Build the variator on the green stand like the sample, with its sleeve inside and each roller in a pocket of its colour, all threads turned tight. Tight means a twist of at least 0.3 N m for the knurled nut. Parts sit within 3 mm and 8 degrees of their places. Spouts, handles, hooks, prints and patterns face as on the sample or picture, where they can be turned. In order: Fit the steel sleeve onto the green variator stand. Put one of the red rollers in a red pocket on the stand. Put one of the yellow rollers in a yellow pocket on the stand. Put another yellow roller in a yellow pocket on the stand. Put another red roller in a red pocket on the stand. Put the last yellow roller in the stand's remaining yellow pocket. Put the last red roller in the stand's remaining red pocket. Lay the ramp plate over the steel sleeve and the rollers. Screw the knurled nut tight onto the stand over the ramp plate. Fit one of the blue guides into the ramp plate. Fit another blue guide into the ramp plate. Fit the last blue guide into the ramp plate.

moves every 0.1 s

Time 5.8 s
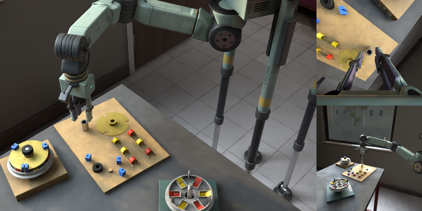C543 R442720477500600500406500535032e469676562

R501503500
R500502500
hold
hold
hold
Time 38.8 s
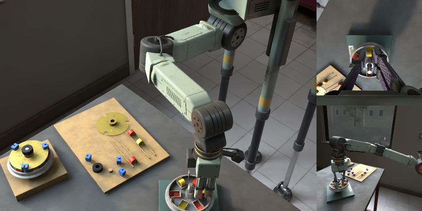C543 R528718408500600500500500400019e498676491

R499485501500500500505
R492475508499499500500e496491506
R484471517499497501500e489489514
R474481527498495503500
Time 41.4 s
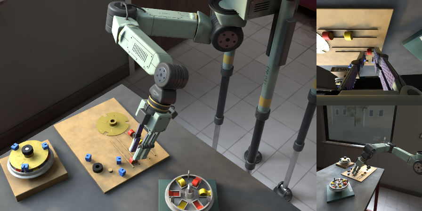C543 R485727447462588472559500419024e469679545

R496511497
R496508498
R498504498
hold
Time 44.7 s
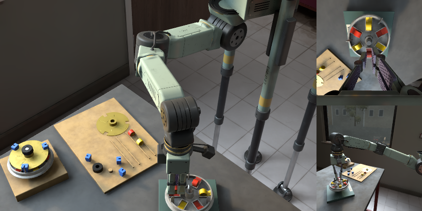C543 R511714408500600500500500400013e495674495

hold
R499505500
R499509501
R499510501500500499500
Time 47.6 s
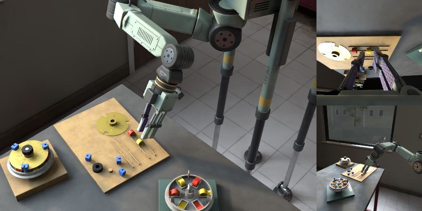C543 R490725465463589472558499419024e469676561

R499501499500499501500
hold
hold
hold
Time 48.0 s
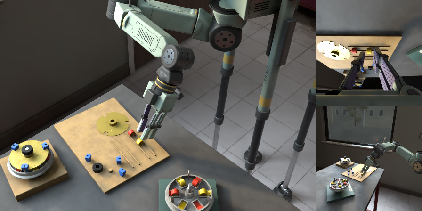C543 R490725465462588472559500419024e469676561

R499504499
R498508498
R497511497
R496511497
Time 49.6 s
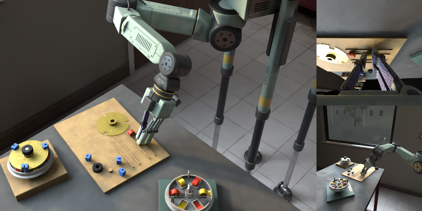C543 R488730463462588472559500419013e468679560

hold
hold
R500493499
R501485497
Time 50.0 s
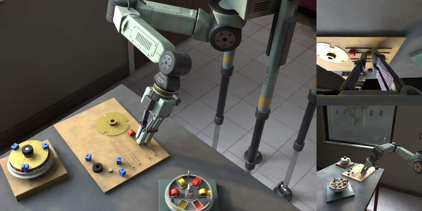C543 R488728463462588472559500419013e469678560

R505475488501499499500
R510469477503498498500
R515472465504497498500
R518477458504497498500e508488449
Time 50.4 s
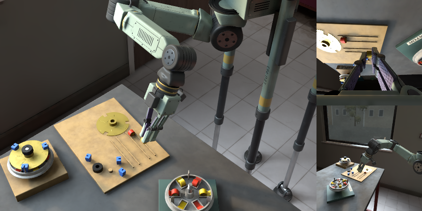C543 R493717452465590475562502421013e470671549

R520482454505495497500
R520484453506494496500
R520485453507493495500
R520485454507492494500
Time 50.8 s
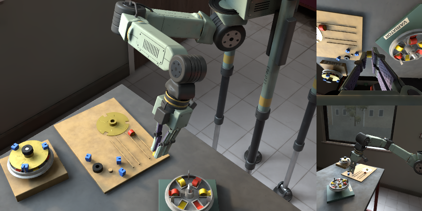C543 R501710432474595482569505428013e477668526

R521486453508491492500
R520488453508490492500
R521492452508490492500
R520497453507491493500
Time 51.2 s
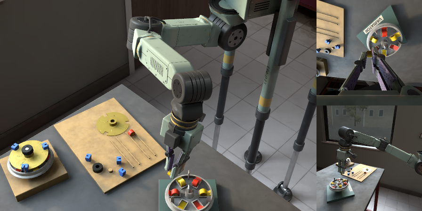C543 R510705413488599492579505438013e489667504

R517508459506492493500
R514517468504492494500
R508521480503494495500
R502516491502495496500
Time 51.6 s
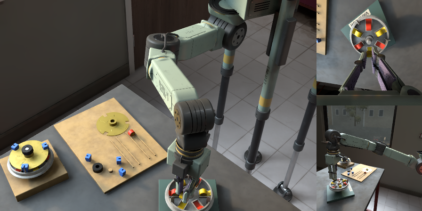C543 R516711401497600498585502447013e502672489

R500511498502497497500
R500507500502498498500
R500505500501499499500
R499503500
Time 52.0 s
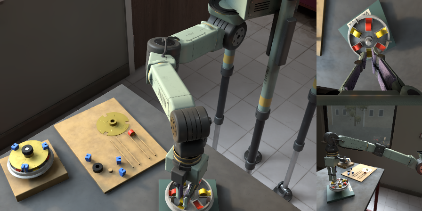C543 R516714400500600500586500450013e503674487

hold
R499500500500500500500
R500500500
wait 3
R500504500
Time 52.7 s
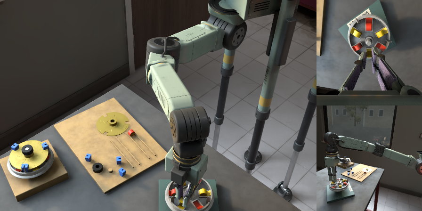C543 R515714401500600500586500450013e502674488

R499508500
R499509500
R500507500500500500510
R500505500500500500505
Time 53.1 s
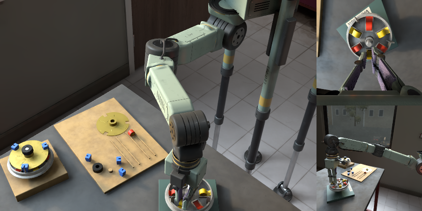C543 R515718401500600500586500450014e502676488

hold
hold
hold
hold
R500492500
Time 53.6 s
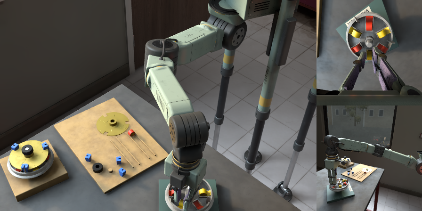C543 R515718401500600500586500450018e501676488

R499483503500500500506
R495473514
R489470527499501501500
R484480540498503502500
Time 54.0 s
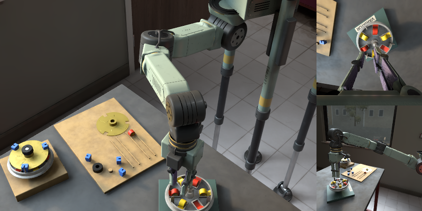C543 R512707408499600498586500449024e498671492

R481493549498504503500e460498545
R478506552497505504500
R478512553496506505500
R479513552495507506500
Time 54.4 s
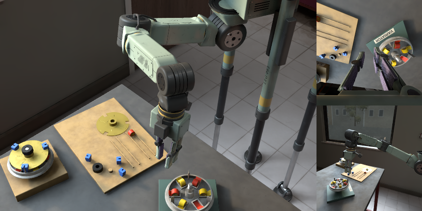C543 R503710430491599493581503442024e481671514

R479513552495508507500
R479514551493510507500
R479515551492511508500
R478514552492510508500
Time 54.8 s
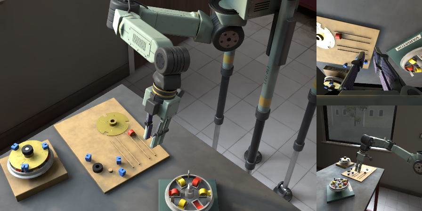C543 R494715452478596483572505431024e471672540

R479514550492509507500e491511562
R479515548492508506500e495515560
R480515543493507505500e499515555
R485512531494506504500e502511541
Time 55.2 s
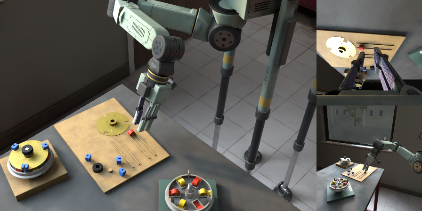C543 R486721471467591475563502423024e469677565

R490510519495505504500e502510527
R494508509497504503500e501506514
R496506504498503502500
R498504501
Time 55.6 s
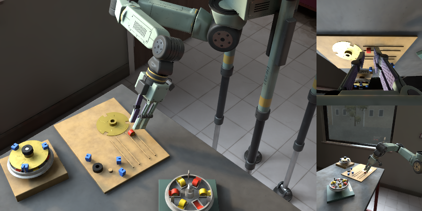C543 R483724475462588472559500419024e470681573

R498502500
hold
hold
hold
R499504499
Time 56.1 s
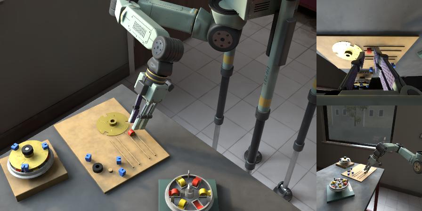C543 R483725475462588472559500419024e470681574

R497509498
R495512497
R495511497
R496508498
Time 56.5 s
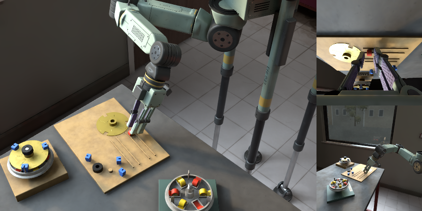C543 R481729473462588473559500419024e469683573

R498504499
hold
hold
R500500500500500500476
hold
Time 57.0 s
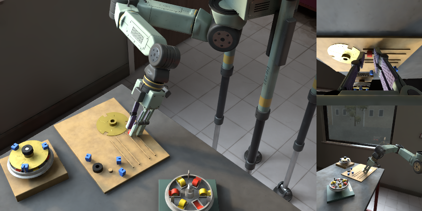C543 R481730473462588473559500419024e469683573

R500501500
hold
hold
hold
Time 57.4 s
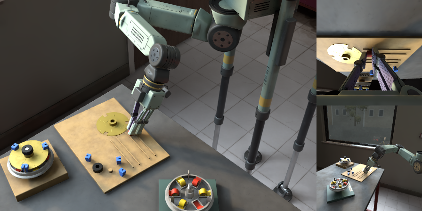C543 R481730473462588472559500419013e469683573

hold
hold
hold
hold
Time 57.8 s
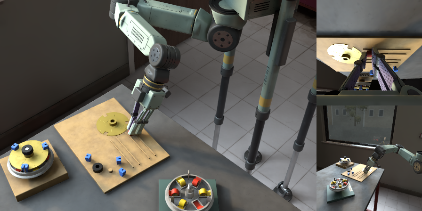C543 R481730473462588472559500419013e469683573

R500493499
R500483499500501499500
R501467498499504498500
R502454496498508496500
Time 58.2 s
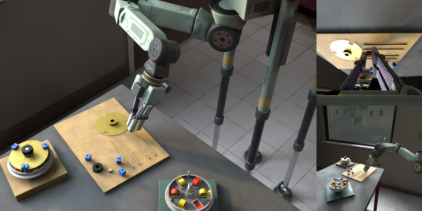C543 R481723473463589473557499418013e470680573

R505447492497512494500
R507446488497515492500e503474477
R511448482497516492500e504473469
R514452476497517492500
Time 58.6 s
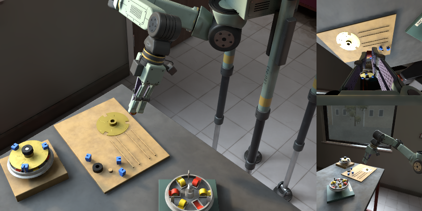C543 R484701468467592476539490409013e471669563

R517458470497517492500
R520464465498517492500
R523471460498517492500
R526477456498518492500
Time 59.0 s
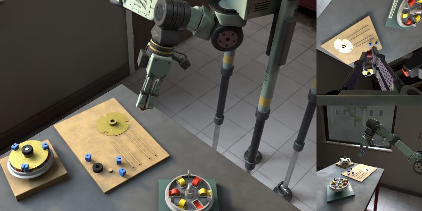C543 R492685454473595481513484402013e477656544

R528484454498518492500
R528491454498518493500
R528496451498518493500
R528500451498518493500
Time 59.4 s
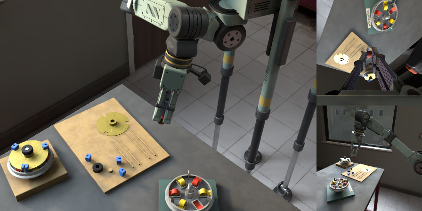C543 R504680434480597486485483403013e487650522

R528506452498518494500
R528511452499519494500
R526520454500519494500
R523529458500518494500
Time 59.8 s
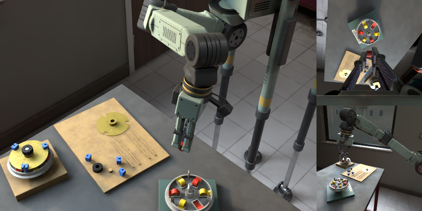C543 R516683414486599491457486411013e500652502

R520539464500518494500
R516545472500518495500
R510549481500518495500
R506549488501519495500
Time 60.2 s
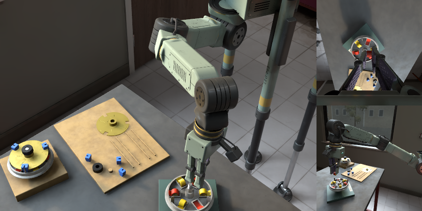C543 R523701402492600495434491425013e506662490

R503539494502519494500
R502525498502518495500
R501514500501515496500
R500509500501511497500
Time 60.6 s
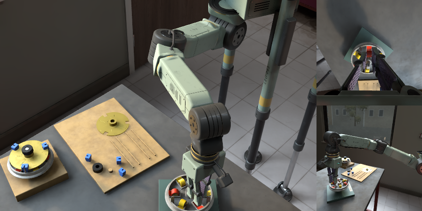C543 R525713400498600499417498445013e505668488

R499504500501506498500
R500502500501503499500
hold
R500501500
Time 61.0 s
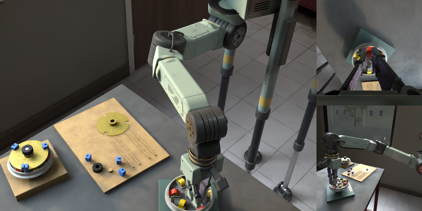C543 R524714400500600500413500450013e505669487

hold
hold
R499504501
R499508501
R499509501
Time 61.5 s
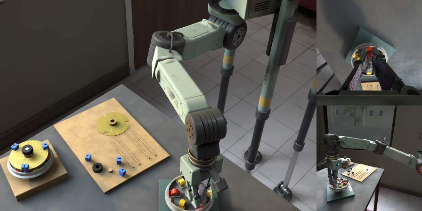C543 R524716401500600500414500450013e505670488

R500507500500500501510
R500504500500500501506
R500501500500500500500
R500500500
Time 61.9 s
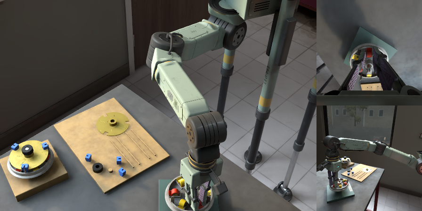C543 R524718401500600500414500450019e504671488

hold
hold
R500492500
R499483502500500500518
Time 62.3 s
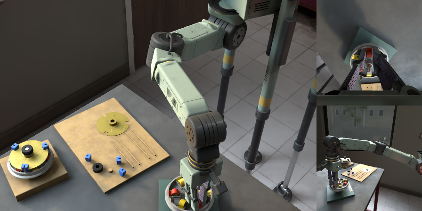C543 R524717401500600500413500450019e504670488

R493473511
R484470522
R474477534
R469490541500499500500
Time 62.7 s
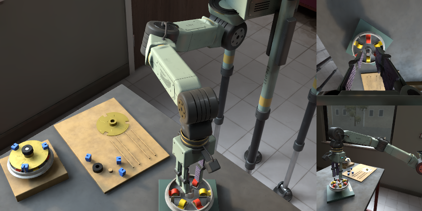C543 R518706409499600500414499450037e498664495

R467502544
R467508546501499499500e465504544
R468510545501499499500e468508544
R467511544501498500500
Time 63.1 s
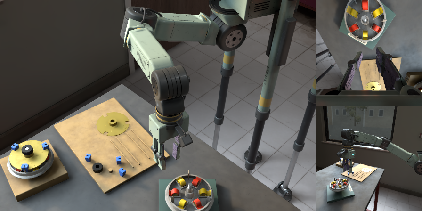C543 R504708428500600499414500448037e483665514

R467512545501498500500
R468512544501498500500
R467512545501498500500
R467511545501497499500
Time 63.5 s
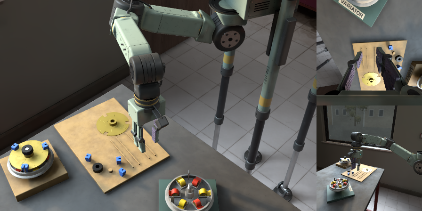C543 R490713447499600500416499446037e474667534

R467512545
R467512545500498500500
R468511544500498500500
R467511545501498500500
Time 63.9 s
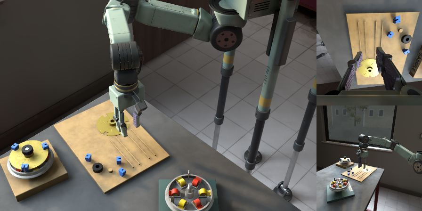C543 R476718466500600499418499443037e470672555

R470512541501498500500
R472513537
R480512527501499500500
R488510517501499500500
